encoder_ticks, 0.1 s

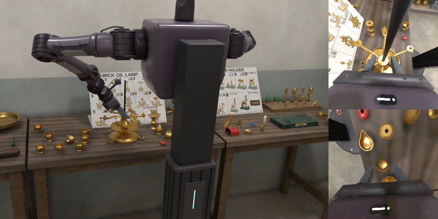R joints 86 45 -126 118 -55 -20 -112, 328 -185 847, 0 0 -100, 100 -1 0, 57. L joints 79 63 -113 108 -31 16 -137, 409 130 910, 1 -67 -74, -100 -1 0, 43. Torso joints 815. Base. Camera -1132 511 1536, 87 -34 -35, -34 -94 6
3023,2565,611,3390,1424,1816,771,57,2941,2760,759,3275,1698,2235,489,43,815,0,0,2048

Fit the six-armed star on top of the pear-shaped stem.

3022,2565,611,3390,1425,1815,772,57,2941,2762,758,3276,1698,2235,488,45,814,0,0,2048
